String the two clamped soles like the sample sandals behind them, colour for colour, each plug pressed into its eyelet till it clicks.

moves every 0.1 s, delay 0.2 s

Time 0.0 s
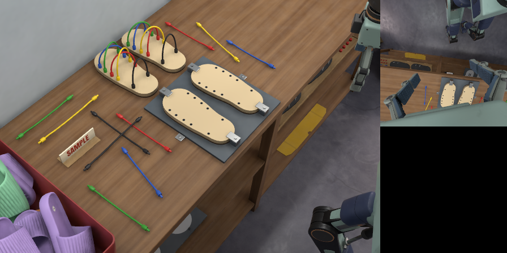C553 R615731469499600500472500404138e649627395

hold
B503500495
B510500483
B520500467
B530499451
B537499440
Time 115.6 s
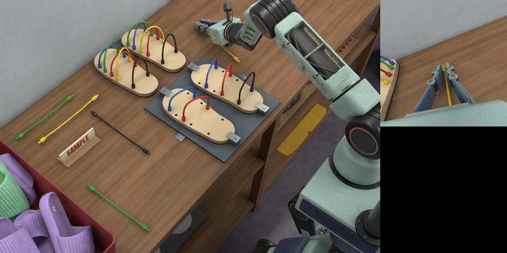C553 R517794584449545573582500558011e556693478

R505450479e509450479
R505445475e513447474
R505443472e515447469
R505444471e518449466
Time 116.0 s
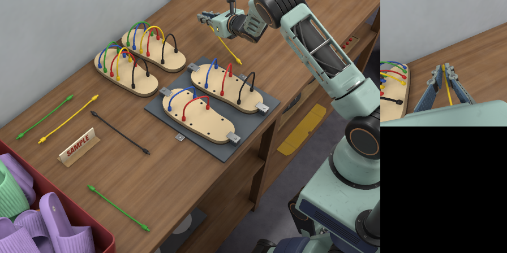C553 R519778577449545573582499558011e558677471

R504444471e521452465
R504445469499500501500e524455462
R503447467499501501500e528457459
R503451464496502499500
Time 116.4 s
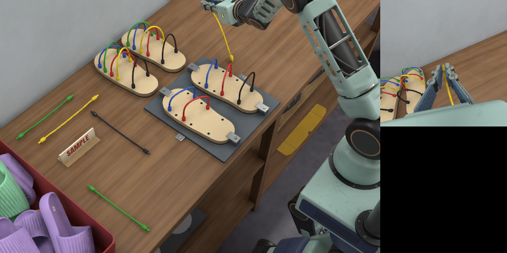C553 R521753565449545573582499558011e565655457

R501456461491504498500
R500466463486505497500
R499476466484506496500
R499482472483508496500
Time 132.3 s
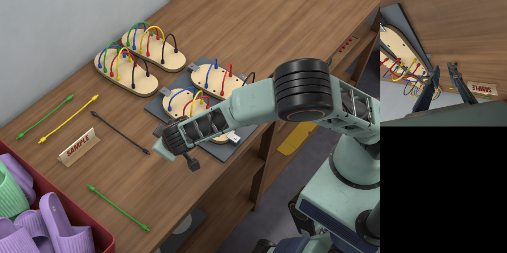C553 R488780441481584551450537421026e554654382

R482497483517459484500
R482496484519460485500
R482496483521461485500
R482497482523462484500
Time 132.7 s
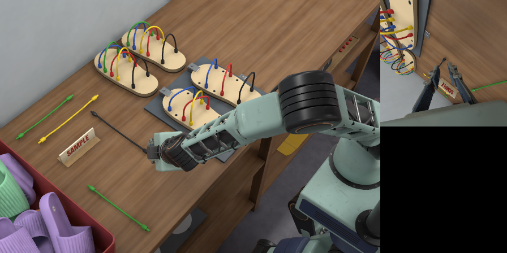C553 R480779434467578552514559421026e555655376

R481498482525462484500
R481498483526464484500e506521468
R482499482527466484500
R481501482529467484500
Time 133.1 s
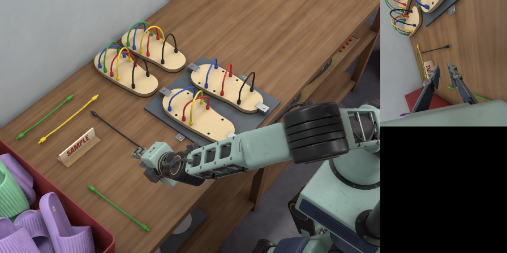C553 R473778426453570554564569467026e558662364

R481503482531467484500
R481504481531469484500e505533471
R478506479532471484500e505539471
R475510477532474485500e503543474
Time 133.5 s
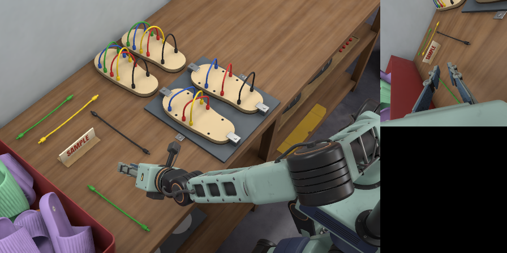C553 R465778419441560554580550532026e560673351

R473517479526480489500
R474521484518487493500
R481520492509493496500
R488516498503497499500
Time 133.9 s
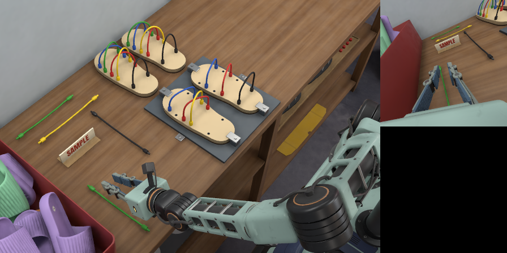C553 R455783410432549554566509575026e560690341

R494508501
hold
hold
hold
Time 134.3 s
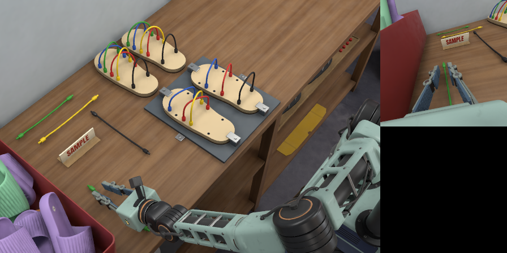C553 R449790409430547554561500579026e557699341

R492508506
R485515512500500499500
R483516514
R486510510500500500500
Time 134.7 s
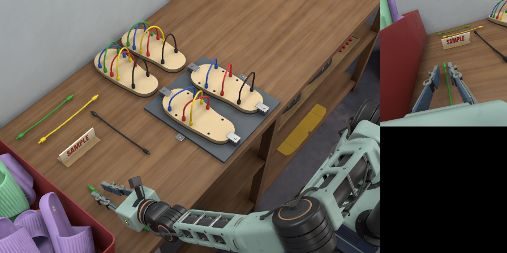C553 R448791409430547554561501579026e556700341

R493505505
hold
R500500500
hold
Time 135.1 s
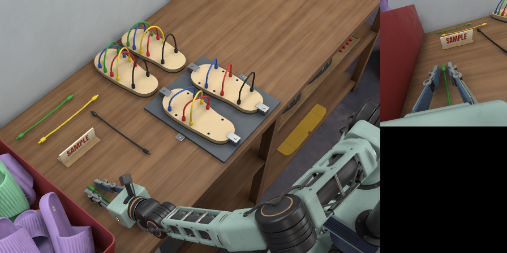C553 R442796414430547554562500579026e550705345

hold
R500500500500500500475
hold
hold
hold
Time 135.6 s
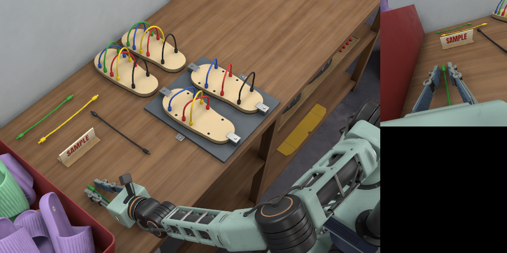C553 R442796414430547554561500579022e550705345

hold
hold
hold
hold
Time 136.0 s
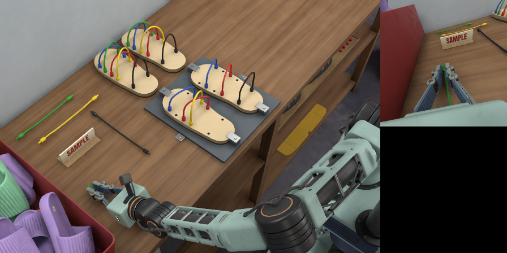C553 R442796414430547554561500579011e550705345

R506488499500500499500
R512477499499501497500
R517474500498502494500
R518478503497503490500
R517484504495504488500
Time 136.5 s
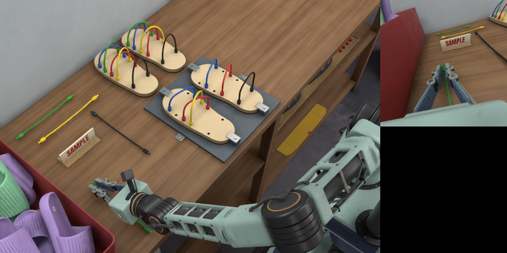C553 R445789413432550554562499579011e552699345

R516486505494504486500
R516486505494505484500
R517485504493506482500
R520483505490509479500
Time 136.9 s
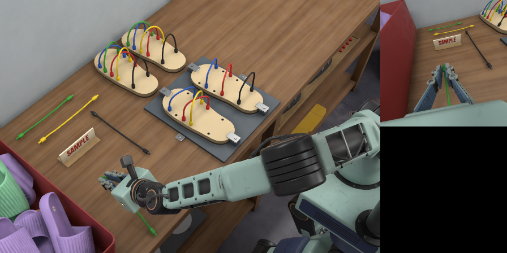C553 R452782414444564553565493576011e550675359

R524481506486511476500
R531478510481514474500
R537476513476516475500
R539477520471518479500
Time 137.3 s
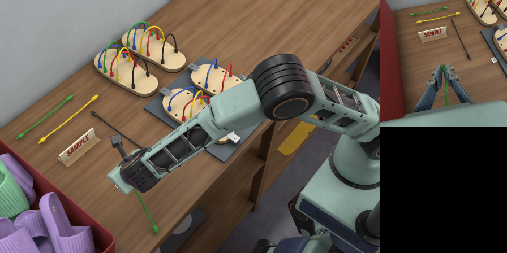C553 R462774416474585546571484569011e546659389

R538480527468519484500
R536483537470520490500
R535485545476521494500
R533488551485522497500
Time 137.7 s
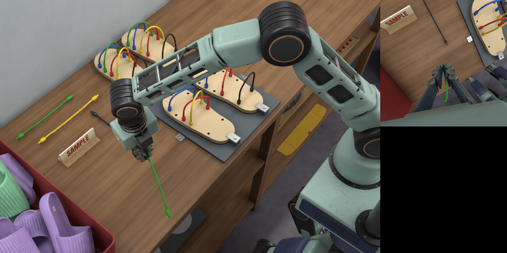C553 R477764426507599509583489555011e549653416

R529491556494522499500
R524494557499522499500e515494517
R521496559500522499500e510498516
R518498561501522500500
